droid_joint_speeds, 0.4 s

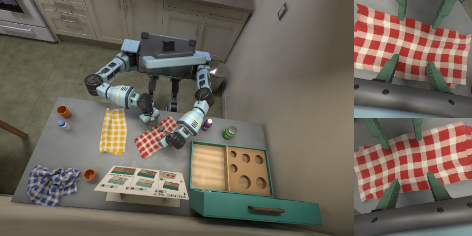R joints 138 31 -89 111 -98 71 41, 549 -32 72, 36 32 -88, 67 -74 0, 55. L joints 148 4 -126 46 -23 90 -107, 612 33 70, -36 -33 -87, -68 74 0, 55. Torso joints 223. Base. Camera 973 3 1111, -44 10 -90, -6 99 13

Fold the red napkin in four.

[-0.03, 0.00, -0.04, 0.01, -0.04, -0.04, 0.01, 0.50, -0.04, 0.00, 0.00, 0.01, -0.02, -0.03, -0.01, 0.50, 0.007, 0.000, 0.000, 0.000]
